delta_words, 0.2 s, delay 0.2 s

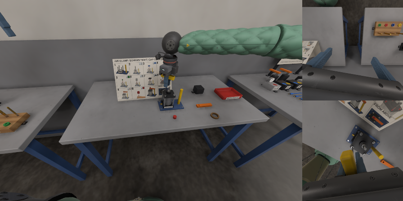R 91 304 501, 0 100 0, 60 0 80, 17. L -598 54 466, 0 100 0, -99 0 10, 110. Base. Camera 502, 0 65 76, 100 0 0

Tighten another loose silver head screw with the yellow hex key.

R left 2 down 1 near 1 cw 53 close 16 L right 0 tipaway 0
